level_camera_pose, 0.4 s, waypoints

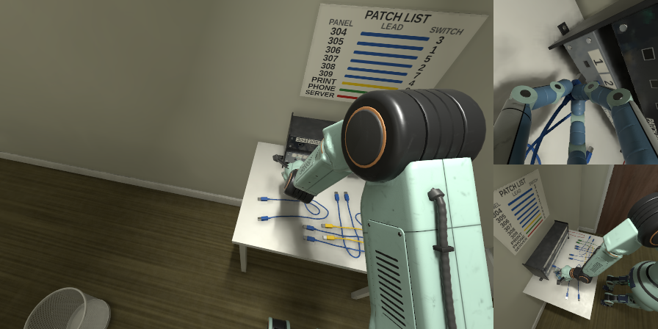R 189 654 499, 17 64 75, 91 -39 12, 5, tips 0 -13 146, 3 2 142, -11 10 147. Base. Camera 758, 0 79 62, 100 0 0
R547664375517564575591461512005t500500500i500500500m500500500 B500500500

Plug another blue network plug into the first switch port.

R549668381517564575591461513000t501506498i500500499m506492496
